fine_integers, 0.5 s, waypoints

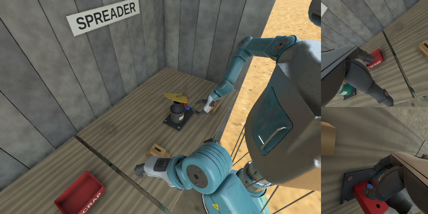R 367 -300 73, 74 -38 -55, 6 85 -52, 36, tips 15 21 124, 24 72 125, 6 72 125. L 490 279 321, 0 0 -100, -98 21 0, 96, tips 15 12 123, 21 -106 124, 4 -106 125. Base. Camera 438 451 784, 16 -70 -69, -98 -18 -4
36690,-29997,7298,-2175,22170,-6537,3582,1531,2130,12387,2375,7199,12547,647,7223,12544,48973,27908,32081,-19700,24429,9,9600,1522,1199,12310,2116,-10567,12423,410,-10621,12529,0,0,0

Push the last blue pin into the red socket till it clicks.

33133,-33206,8463,-5087,27742,-4117,3627,1544,2109,12390,2370,7192,12549,650,7215,12548,48969,27890,32091,-19701,24431,8,9600,1522,1199,12310,2116,-10567,12423,410,-10621,12529,-16,-8,-1
